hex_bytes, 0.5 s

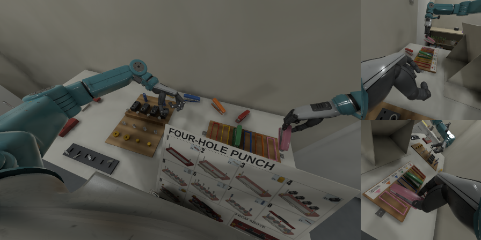R 423 397 254, 0 100 0, -95 0 32, 5, tips 17 31 124, 18 58 126, 7 45 63. L -31 398 332, 19 70 -69, -96 0 -27, 19, tips 17 -23 107, 17 -70 108, 7 -44 74. Base. Camera 534, 0 80 60, 100 0 0

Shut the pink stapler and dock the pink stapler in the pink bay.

7FC7D78338157F980FFFF800800800800800800800800800800800800800800800CCB800800800800800800800800800800800800
